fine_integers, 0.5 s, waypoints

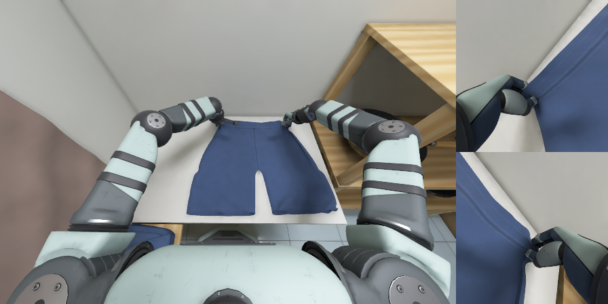R 668 -306 27, 0 -2 -100, 100 0 0, 0, tips 15 42 101, 20 53 107, 5 51 106, -10 43 103. L 667 35 30, -1 0 -100, -100 1 1, 0, tips 14 -44 99, 20 -51 105, 5 -48 105, -10 -43 102. Base. Head 0 57. Camera 126 -2 627, 54 0 -84, 0 -100 0
66849,-30588,2702,22087,22150,-229,0,1460,4175,10083,1963,5285,10653,546,5052,10564,-1028,4270,10263,66718,3548,2968,22044,-22290,-160,0,1407,-4427,9927,2030,-5087,10550,549,-4826,10542,-1013,-4341,10239,0,0,0,-6,9996

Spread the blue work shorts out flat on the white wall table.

67080,-30654,2672,22119,22151,-246,0,1857,7075,7962,1662,2451,9195,405,3607,9836,-1028,4259,10260,66920,3517,2898,22038,-22327,-159,0,1812,-6906,8122,1587,-2525,9240,396,-3622,9844,-1015,-4342,10242,8,-5,0,21,9996
